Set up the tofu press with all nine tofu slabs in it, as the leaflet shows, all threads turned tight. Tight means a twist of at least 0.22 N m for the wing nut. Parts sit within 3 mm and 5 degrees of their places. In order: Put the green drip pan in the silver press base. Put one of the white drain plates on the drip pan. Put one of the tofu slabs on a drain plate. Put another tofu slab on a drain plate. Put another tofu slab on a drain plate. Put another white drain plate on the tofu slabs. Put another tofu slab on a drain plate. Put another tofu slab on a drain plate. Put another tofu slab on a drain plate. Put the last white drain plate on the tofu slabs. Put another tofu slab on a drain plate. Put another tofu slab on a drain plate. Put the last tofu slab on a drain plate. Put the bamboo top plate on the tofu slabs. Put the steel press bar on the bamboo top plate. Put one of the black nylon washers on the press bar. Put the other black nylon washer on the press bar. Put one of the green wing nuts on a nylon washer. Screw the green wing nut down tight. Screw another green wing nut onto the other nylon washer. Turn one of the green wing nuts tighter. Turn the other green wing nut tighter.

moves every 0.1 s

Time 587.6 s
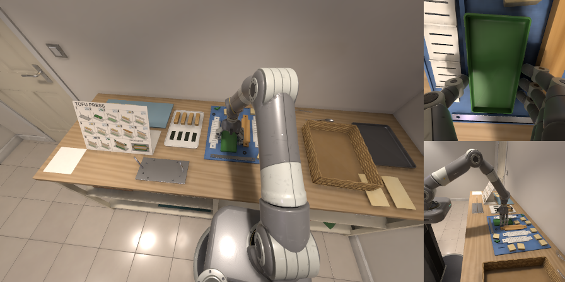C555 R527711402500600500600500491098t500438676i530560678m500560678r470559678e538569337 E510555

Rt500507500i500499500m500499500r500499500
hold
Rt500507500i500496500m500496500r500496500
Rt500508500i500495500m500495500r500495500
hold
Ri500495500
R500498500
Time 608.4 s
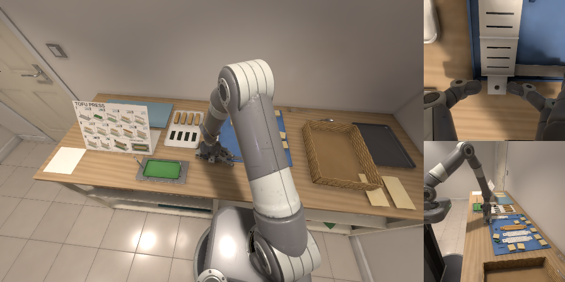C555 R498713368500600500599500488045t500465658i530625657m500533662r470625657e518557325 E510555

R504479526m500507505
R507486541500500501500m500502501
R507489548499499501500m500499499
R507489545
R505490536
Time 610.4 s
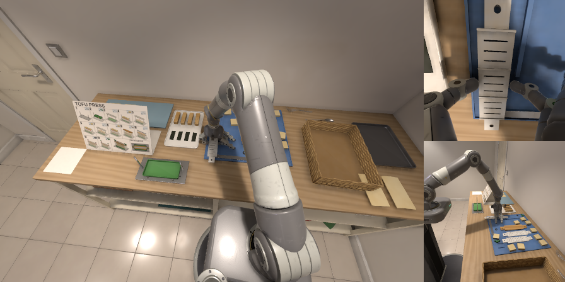C555 R503715395500600500600500491057t500459665i530625657m500539667r470625657e524570336 E510555

R505503499
R504503500t500500499m500499499
R503503500t500503498i500498501m500495499r500499501
Rt500505498i500494505m500493499r500496503
R502503500i500493506r500495505
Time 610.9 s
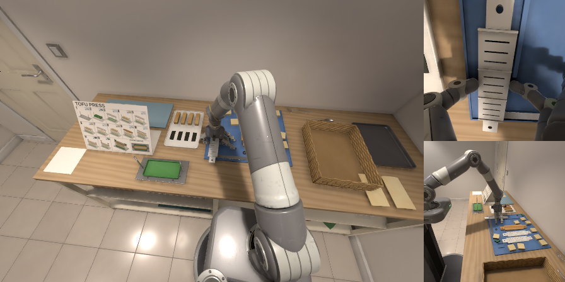C555 R504716395500600500600500491053t500460663i530622658m500537666r470623658e525570336 E510555

R501503499m500496499r500495504
R501504499i500493505r500493505
Ri500493505r500494505
Rt500504499i500494504m500496499r500493505
Ri500495503m500495499r500494504
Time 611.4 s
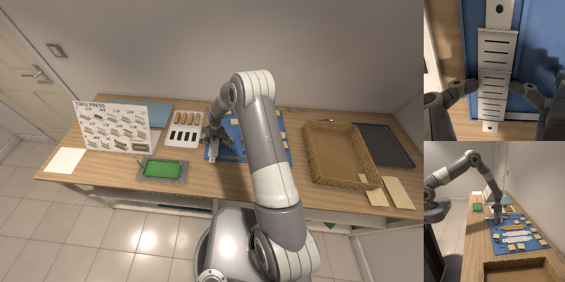C555 R504716395500600500600500491053t500460663i530613666m500536665r470615665e525570336 E510555

Rt500505499i500494504
Rt500506499i500492505m500493498r500493505
Rt500505499i500492505m500494498r500492505
R500502500i500492505m500495498r500492505
Ri500492505m500495499r500492505
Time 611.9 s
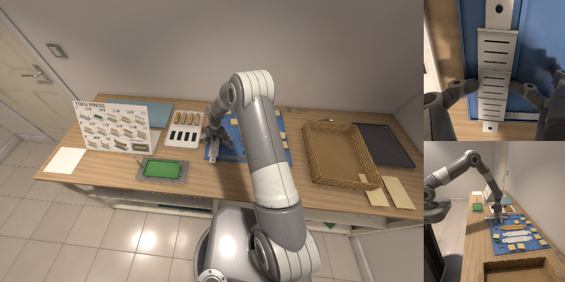C555 R505716395501600500600499490052t500460662i530609669m500536665r470609669e524570336 E510555

R499501500t500504499i500492505m500496499r500492505
R499501500500499501500t500505499i500492505m500494499
R498500500t500507498i500492505m500491497r500494503
Rm500490497r500494503
R498501500500500502500r500494503
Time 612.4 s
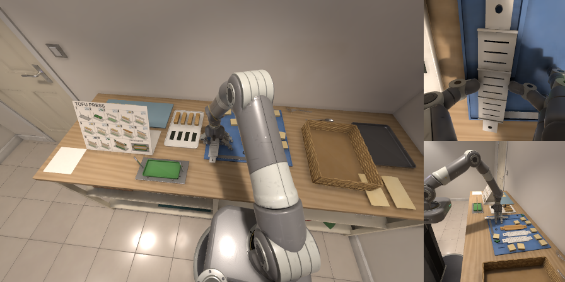C555 R504715395502600500600498491048t500463661i530604672m500534664r470604672e523570336 E510555

R499502499t500503499i500496502m500495499r500494503
R499501499t500504499i500498501m500495499r500495502
Rt500505498m500494498
R500501500t500506497i500497502m500492497r500495502
R500501500t500507497i500496502r500494503
hold
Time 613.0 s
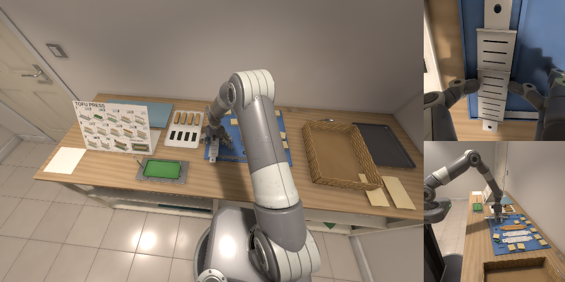C555 R505715395501600500600499491048t500462661i530603672m500534664r470602672e524569336 E510555

hold
R499500500i500495503m500492497r500494503
R499498500
R499496500
R499495500
